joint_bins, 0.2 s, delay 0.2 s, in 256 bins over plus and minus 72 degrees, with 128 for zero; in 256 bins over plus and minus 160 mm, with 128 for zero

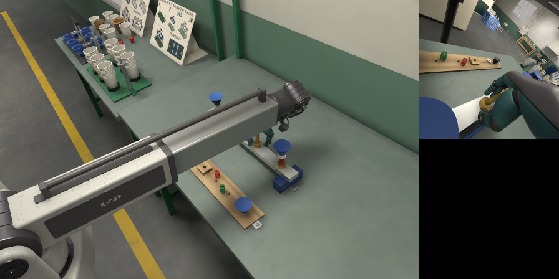R joints -15 85 303 31 -107 -123, 705 262 85, -1 0 -100, -78 62 0, 36, tips 15 22 122, 24 73 123, 6 73 123, -8 31 78, -19 33 70. Torso joints 706. Base. Camera 396 -449 862, 14 71 -69, 94 -32 -13

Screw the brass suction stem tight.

128 128 128 128 128 128 75 128 132 128 128 122 128 128 124 128 128 128 128 128 128 128 128 128 128 128
